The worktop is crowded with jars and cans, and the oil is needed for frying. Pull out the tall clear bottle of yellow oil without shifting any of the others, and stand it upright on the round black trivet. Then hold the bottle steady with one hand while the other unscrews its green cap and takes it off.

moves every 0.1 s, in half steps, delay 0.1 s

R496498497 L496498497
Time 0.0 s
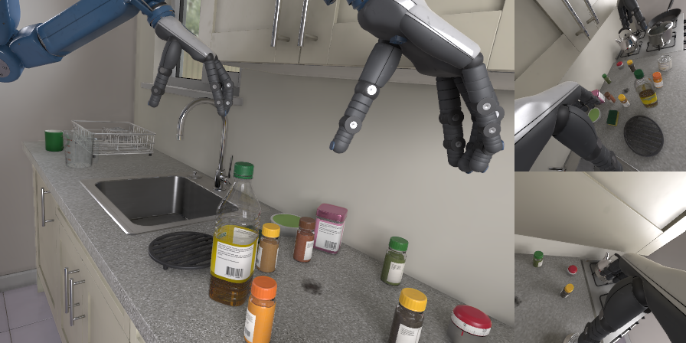C513 R550513361500600500600500496136t521485675i530648677m506649678r482650673l460647646e459474268 L460512453501600500400501503136t521515675i530352677m506351678r482350673l460353646e331496479

R492496500t500503501i500497501m500496500r500496500l500497501 L499500496498500500500t500497501i500503501m500504500r500504500l500503501
R487496504t500507501i500493501m500493500r500493500l500495503 L501506492494500499500t500496501i500505501m500505500r500505500l500503502
R473494511t500510501i500490501m500490500r500490500l500493504 L507516485486498497500t500495501m500505500r500505500
R460492517500498500500t500511500i500490500m500489500r500490500 L510528478478496498500t500496501i500505500m500505500r500505500
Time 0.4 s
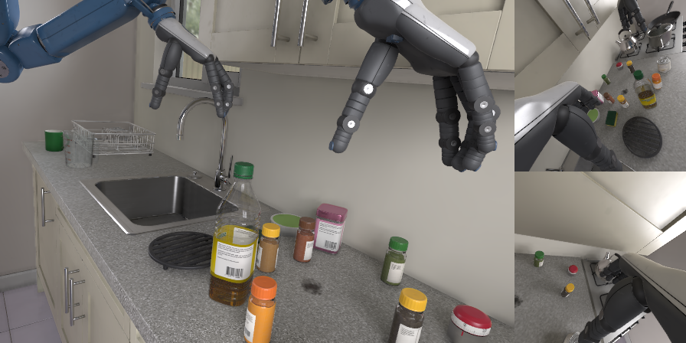C513 R549513361500600500600500496132t521490677i530642678m506644678r482644673l460644648e459474268 L461513452501600497400501503135t522512676i530356678m506355678r482354673l460355647e331497478

R442490528t500510500i500491500m500489500r500489500l501494503 L516538470472494497500i500501500m500501500r500505500l500501501
R428488535500496500500t500510500i500490500m500489500r500490500l501494503 L519542465467492494500t500492502i500503501m500502501l500504502
R416488543t500510500i500490500m500490500r500489500l500492503e493514517 L519542463465492491500t500499500i500501500m500502500l501500500
R410486544500496502500t500511500i500489500m500490500r500490500l500491503e494512521 L519540465463490491500t500499500i500501500m500501500l501500500
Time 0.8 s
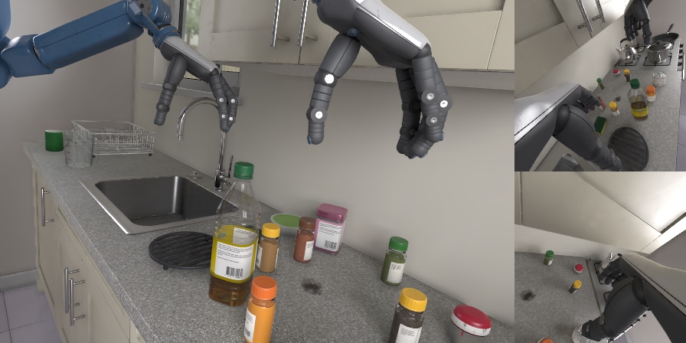C513 R537511368501600500600499498105t521503677i530629678m506630678r482630673l461635652e457478270 L465521444504597475400504498126t522506678i530359679m506358678r482360673l460360650e329501470

R404486547t500511500i500489500m500489500r500489500l500493503e493514527 L520538467463488491500t500494501i500504501m500502500l500499500
R404486547500496502500t500511500i500489500m500489500r500489500l500493502 L520538467465486491500t500483502i500509501m500505500
R405484549t500510500i500490500m500489500r500489500l500491501 L520536469467484492500t500502500i500498500m500499500
R405486549t500509500i500495500m500495500r500495500l500490500 L520534471467484492500t500501500i500499500m500501500
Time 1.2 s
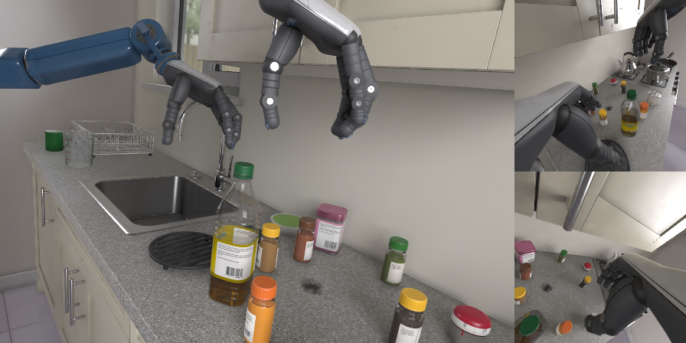C513 R517509378501600500600499500078t521517677i530615678m506616678r482616673l461624655e455481274 L471529437512587452401507489110t522496679i530366680m506362678r482360673l461359649e327507458

R406486547500496502500t500502500i500495500m500495500r500495500l500490499e494512544 L519534473465482491500t500510498i500495499m500498500
R404486547t500502500l500497500e495508546 L519534475467482492500t500504498i500499499e497518440
R408484546500496502500m500499500l500497500 L519534475469480492500e491508464
R412486544t500508499i500495499m500498499 L518532479469478494500e487500483
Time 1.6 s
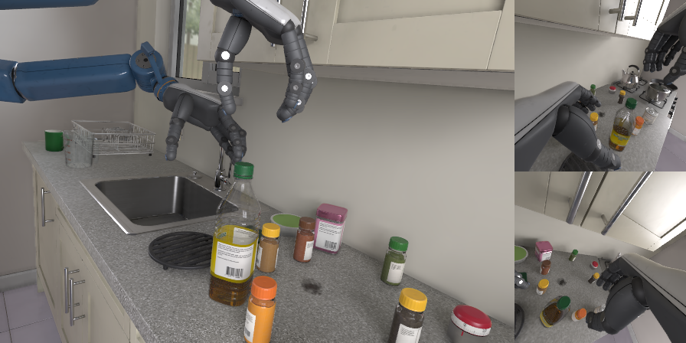C513 R498506389501600501600499502066t521522677i530609678m506610678r482610673l461615655e453485282 L476536431523572434403508476123t522506677i530361678m506360678r482360673l461359649e325511445

R423490538497496504500t500502500i500500499m500499500 L514534482469478494500e486496489
R437490531i500501500 L513536484469478494500e486496489
R455490522500498502500 L511536486472476495500e487496493
R471494513 L509532485476478497500e490496498
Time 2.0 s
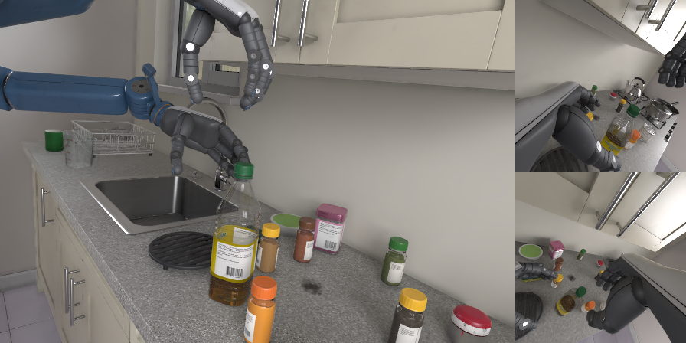C513 R483504397501600500600499504062t521525676i530609678m506609678r482610673l461613655e451487291 L480542427536554424408505460125t521507677i530360678m506360678r482360673l461359649e322510443

R485496503t500499500 L507524487482484499500e493496505
R492498499 L503514493488488498500e498496510
L499508496494494499500e498498510
Le501500504
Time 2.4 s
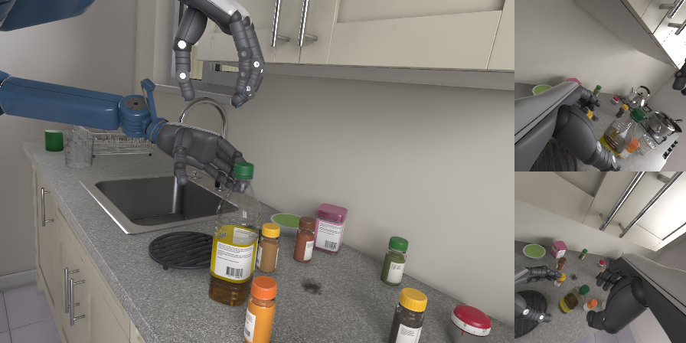C513 R481504398500600500600500504064t521524677i530609678m506609678r482610673l461613655e450487293 L483546425545544422413501450125t521507677i530360678m506360678r482360673l461359649e320509443

hold
hold
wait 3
R497496495 L497494495
hold
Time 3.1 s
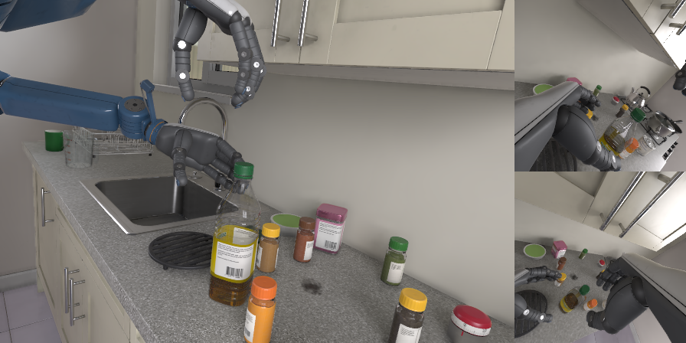C513 R481504398500600500600500504064t521524677i530609678m506609678r482610673l461613655e450487293 L483547425545544422413500450125t521507677i530360678m506360678r482360673l461359649e320509444

R497496495
hold
hold
R496498497 L501502492t500498500i500502500m500501500r500502500l500497499
L509508483t500495500i500505500m500504500r500505500l500499500
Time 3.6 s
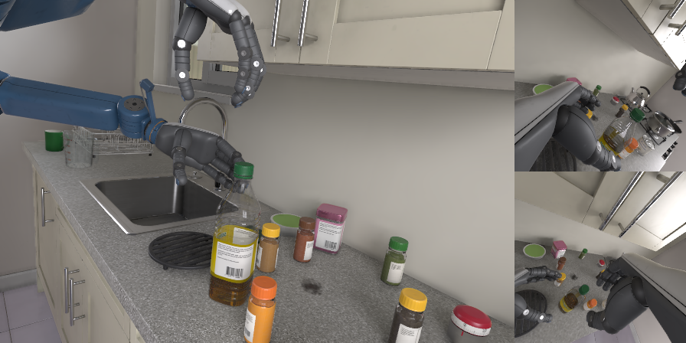C513 R481503398500600500600500504064t521524677i530609678m506609678r482610673l461613655e450487293 L482546425545544422413500450125t521507677i530360678m506360678r482360673l461359649e320509444

L520520469t500495500r500505500l500501501
L529530457t500495500i500504500m500505500r500505500l500504502e533516498
L536538440t500495500i500504500m500505500r500505500e540516502
L539540432t500495500i500504500m500505500r500505500l500504502e545522488
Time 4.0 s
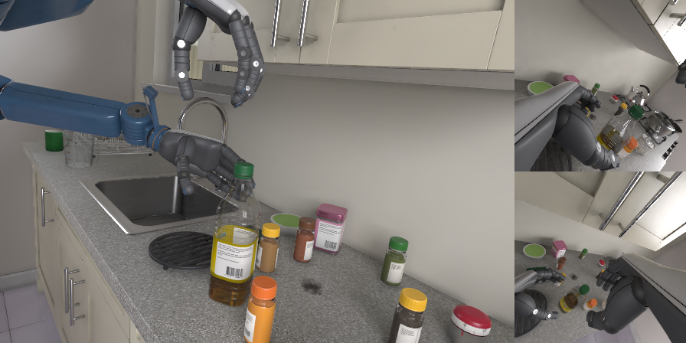C513 R481503398500600500600500504064t521524677i530609678m506609678r482610673l461613655e450487293 L487551419544544422413500451115t522501677i530366678m506364678r482365672l461361650e324511442

L537536434500498500500t500495500i500505500m500505500r500505500l500504502e545520490
L529530442t500495500i500505500m500505500r500505500l500504502e538516493
L518520461t500495500i500505500m500505500r500505500l500504502
L509512475t500496500i500505500m500505500r500505500l500504502
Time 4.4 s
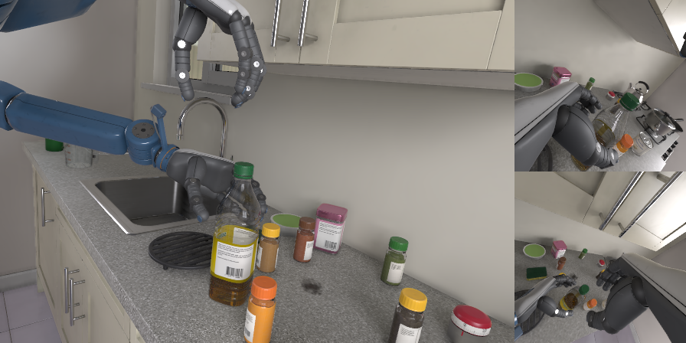C513 R481503398500600500600500504064t521524677i530609678m506609678r482610673l461613655e450487293 L495558406545543422413500450102t522495677i530372678m506371678r482372672l461366652e332515441

L502502488t500496500i500505500m500505500r500505500l500504502
L499498494t500496500i500505500m500505500r500505500l500504501
Lt500496500i500505500m500505500r500505500l500505501
Lt500496500i500505500m500505500r500505500l500505501
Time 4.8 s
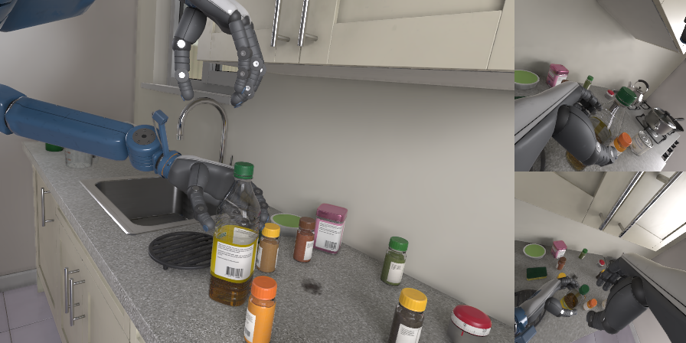C513 R481503398500600500600500504064t521524677i530609678m506609678r482610673l461613655e450487293 L497560403545544422413500450091t522490677i530378678m506377678r482378672l461372654e334516439

Lt500496500i500505500m500499500r500505500l500507500
Lt500496500i500499500m500498500r500505500
Lt500496500r500505500l500504500
Lt500496500r500505500l500505500
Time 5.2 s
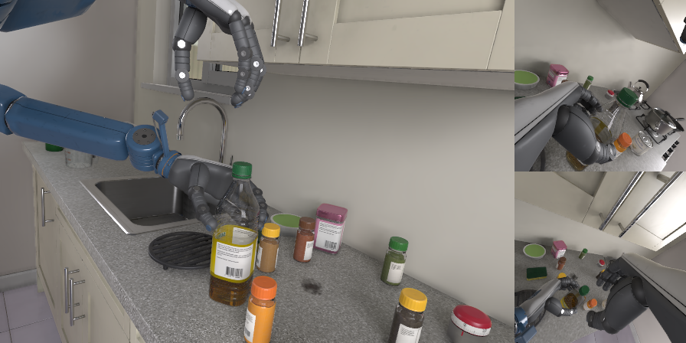C513 R481503398500600500600500504064t521524677i530609678m506609678r482610673l461613655e450487293 L497560403545544422413500450084t522485677i530381678m506378678r483384672l461380655e334516439

Lt499496500r499500500l500506500
Lt500496500i500502500m500501500r500498500l500499500
Lt500489499i500507500m500504499
Lt501481498i500511500m500506499r501502500
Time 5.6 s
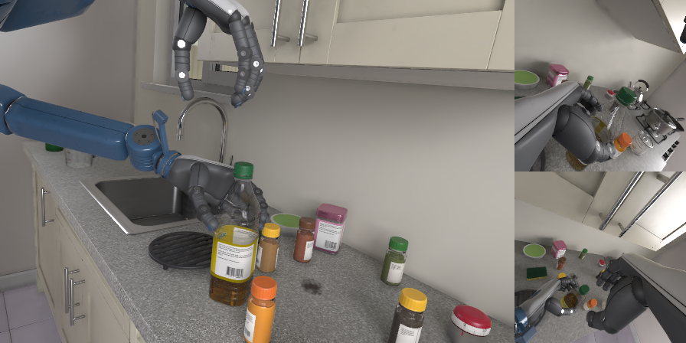C513 R481503398500600500600500504064t521524677i530609678m506609678r482610673l461613655e450487293 L497560403545544422413500450082t522482677i530379678m506378678r482385673l461385655e334516439

L496490497t501480498i500512500m500507499r500503500e505500507
L496482499t501480497i500514499m500508499l500501500e504498513
L498466500t502480497m500509499r500503500l500503500e502496513
L498456500r500503500e502498502
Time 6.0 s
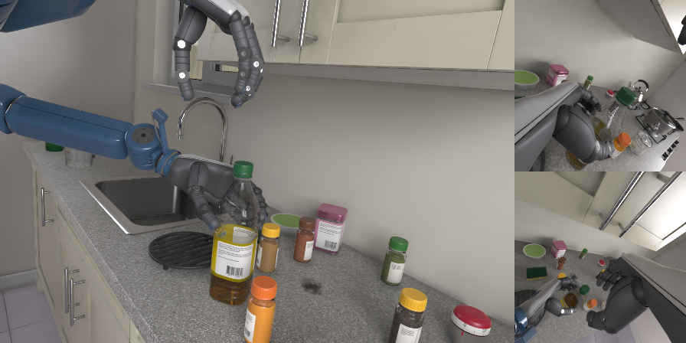C513 R481503398500600500600500504064t521524677i530609678m506609678r482610673l461613655e450487293 L496559403545544422413500450077t521479676i530382678m506380678r482385673l461381655e333516440

L498456498r500503500e501502494
L498470498
L498482498
Lr500503500
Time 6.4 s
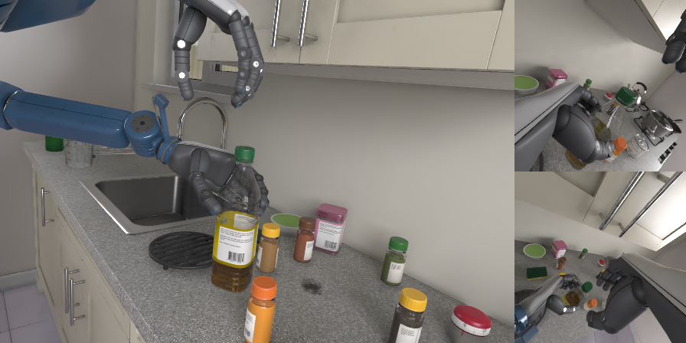C513 R481503398500600500600500504064t521524677i530609678m506609678r482610673l461613655e450487293 L496552403545544422413500450075t521478676i530383678m506381678r482386673l461384655e332515439

hold
hold
L493496505
L486496512500496500500
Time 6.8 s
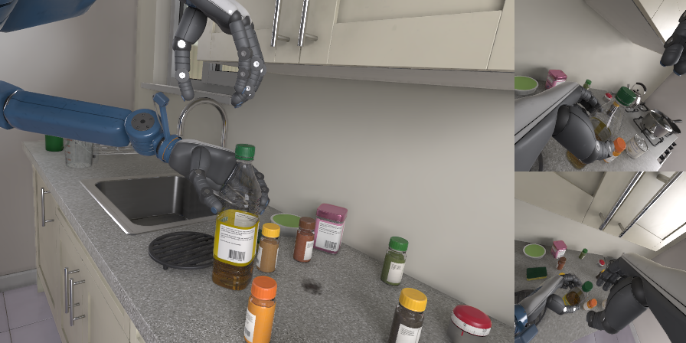C513 R481503398500600500600500504064t521524677i530609678m506609678r482610673l461613655e450487293 L496552403545544422413500450074t521478676i530383678m506381678r482387673l461384655e332515439

L475494524500492500500e478490506
L465494534500488500500e466482520
R493498505e507492503 L452496550500488498500e456474530
R491500517e516482511 L443494563500488498500e448468529
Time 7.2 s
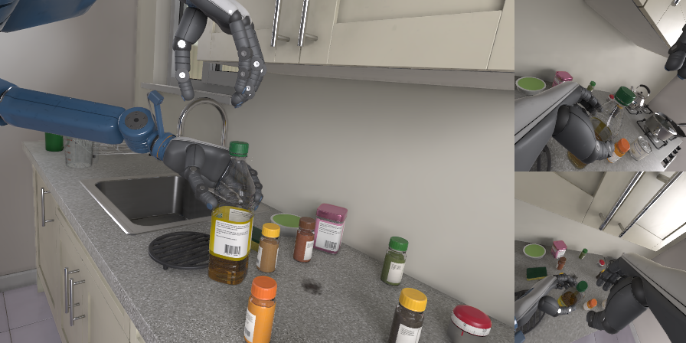C513 R481503398500600500600500504064t521524677i530609678m506609678r482610673l461613655e450487293 L493551409549544425416500446074t521478676i530383678m506381678r482387673l461384655e327513441

R487500534e528464522 L437494574500488500500e443460534
R482502552e540448534 L434492577500488500500t503481497m500506499e443454544
R474504572500498500500e547430552 L434494579500488500500e444450548
R469506586e548420568 L437496576500488500500e448448549
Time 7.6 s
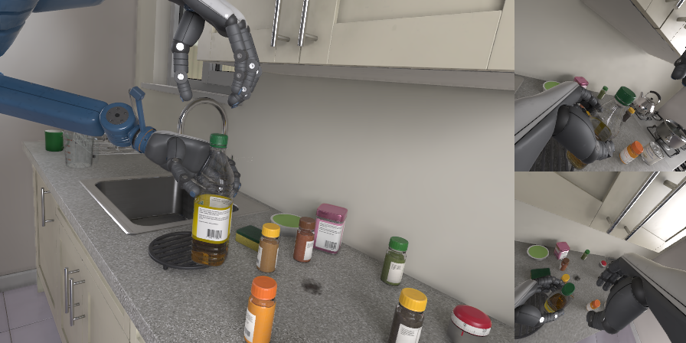C513 R479504405500600500600500504064t521524677i530609678m506609678r482610673l461613655e455481297 L481551424556544430421500438074t521478676i530383678m506381678r482387673l461384655e314505447

R468508596e541414583 L443500564498488500500e458454541
R467512598e529418591 L454508548498488500500e470464531
R468518596e503448590 L470518529500490500500
R469524586e482482584 L486522512
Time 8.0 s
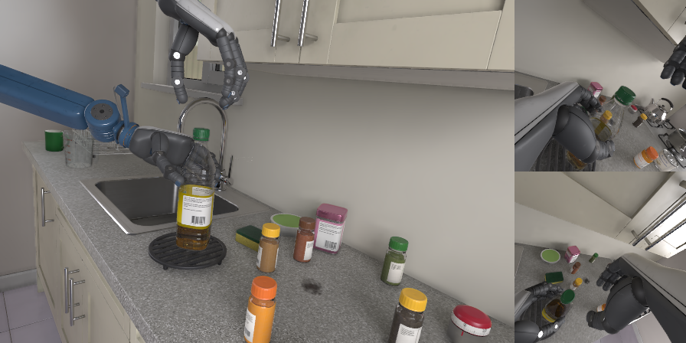C513 R473507425500600499600500504064t521524677i530609678m506609678r482610673l461613655e464464314 L469552438562544435427500431074t522478676i530383678m506381678r482387673l461384655e304495455

R476532565e472508564 L494520499500498500500
R484536542e468528541 L497514495
R490530519e474530518
R493522503 L496500497
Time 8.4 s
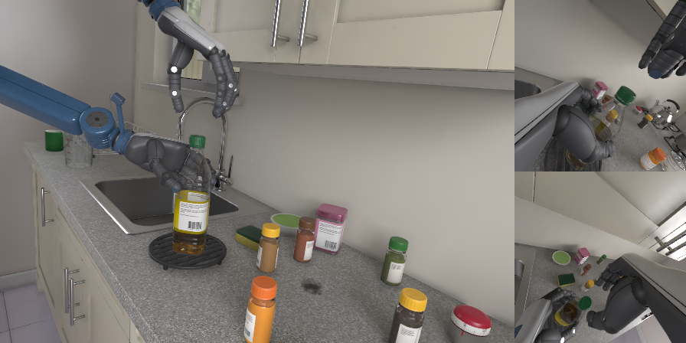C513 R469514440500600499600500504064t521524677i530609678m506609678r482610673l461613655e459463327 L468556440564544436429500429074t523478676i530383678m506382678r482387673l461384655e304493458

R497510495 L496500497t500481498
hold
hold
R498498500
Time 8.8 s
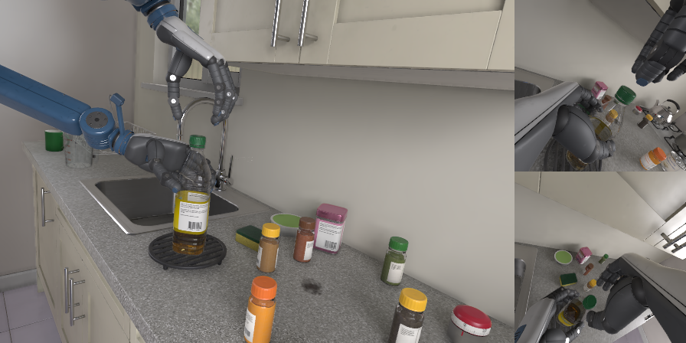C513 R468517440500600500600500505064t521524677i530609678m506609678r482610673l461613655e457466327 L468556440563544436429500429074t523478676i530383678m506382678r482388673l461384655e304493458

hold
Lt498481497i499512499r500501499
hold
R496496497
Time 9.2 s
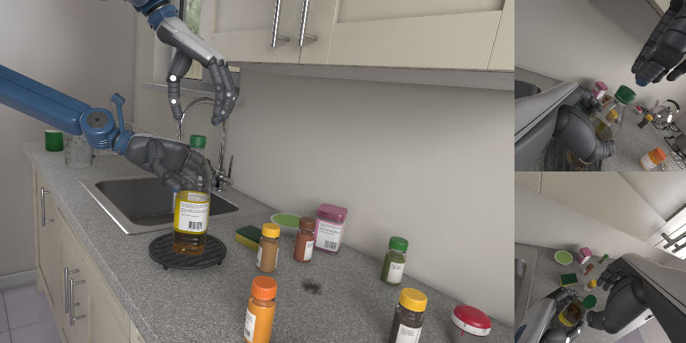C513 R468517440500600500600500505064t521524677i530609678m506609678r482610673l461613655e457466327 L468556440563544436429500429074t524478677i530383678m506382678r482388673l461384655e304493458

hold
hold
R498498500
Lt497481497r501501500
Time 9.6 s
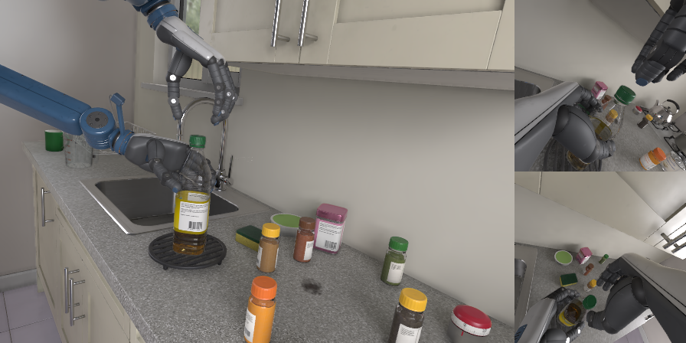C513 R468517440500600500600500505064t521524677i530609678m506609678r482610673l461613655e457466327 L468556440563544436429500429074t523478677i530383678m506382678r482388672l461384655e304493459

R498504498t500503500i500496500m500497500r500496500l500497500
R500514498t500505500i500495500m500495500r500495500l500495500
R503530496i500495500m500495500r500495500l500495500
R502546498t500504500i500495500m500495500r500495500l500495500
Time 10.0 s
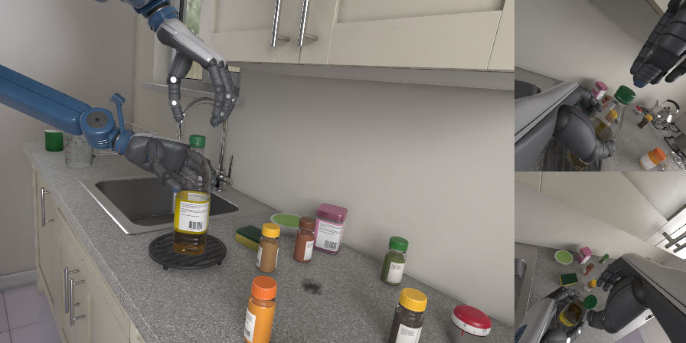C513 R468519440500600500600500505058t521526677i530606678m506606678r482607673l461610655e457467327 L468556440563544436429500429074t523478677i530383678m506382678r483388672l461384655e304493459

R502550498t500504500i500495500m500495500r500495500l500495500
R500540498i500495500m500495500r500495500l500495500
R498522498t500504500i500495500m500495500r500495500l500495500e485518501
Rt500504500i500495500m500495500r500495500l500495500 Lt496481497
